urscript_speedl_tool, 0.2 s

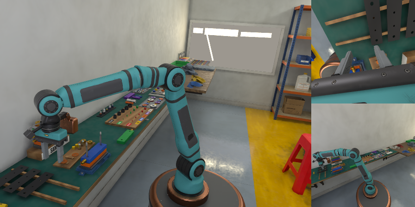R -365 523 813, 0 100 0, -95 0 30, 56. Base. Camera 1442, 2 32 95, 100 -6 0

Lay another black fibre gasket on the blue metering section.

speedl(in_tool([0.111, 0.137, 0.132, 0.00, 0.00, 0.00]), a=5)
rq_move(126)
set_base([0.000, 0.000, 0.00])
